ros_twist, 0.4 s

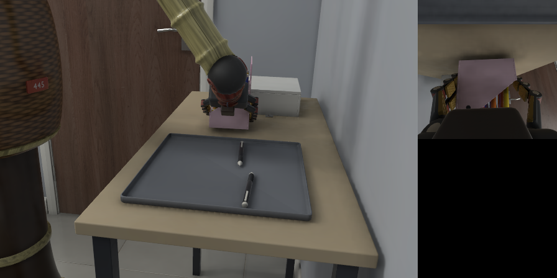R 538 348 44, -25 81 -53, -95 -30 0, 106. Base. Camera 893 -656 347, -36 87 -34, 92 39 2

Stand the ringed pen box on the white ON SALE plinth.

twist: {linear: {x: -0.001, y: 0.000, z: 0.041}, angular: {x: 0.01, y: 0.00, z: -0.01}}
gripper: {position: 0.098}
cmd_vel: {linear: {x: 0.000, y: 0.000}, angular: {z: 0.000}}
